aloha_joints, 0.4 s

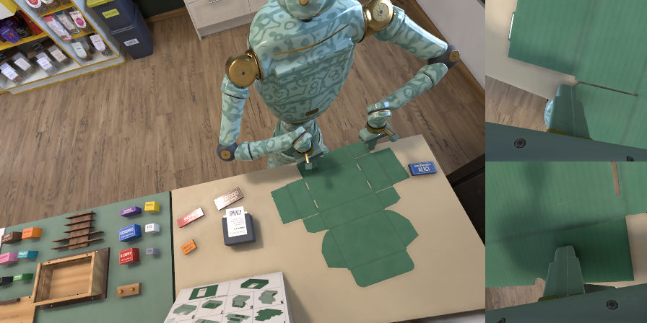R joints 37 35 -72 124 60 -98 109, 333 -68 26, 26 24 -94, 1 -97 -25, 0. L joints 55 50 -90 125 65 -94 110, 348 197 15, 24 2 -97, 1 -100 -2, 0. Torso joints 394. Base. Camera 687 -324 1061, -43 -3 -90, 31 93 -19
[0.961, 0.876, -1.578, 2.185, 1.139, -1.646, 1.923, 0.00, 0.645, 0.607, -1.260, 2.170, 1.042, -1.706, 1.910, 0.00, 0.394, 0.000, 0.000, 0.000]

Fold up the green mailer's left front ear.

[1.000, 0.920, -1.521, 2.264, 1.212, -1.601, 1.909, 0.00, 0.636, 0.604, -1.264, 2.146, 1.021, -1.674, 1.889, 0.00, 0.394, 0.000, 0.000, 0.000]
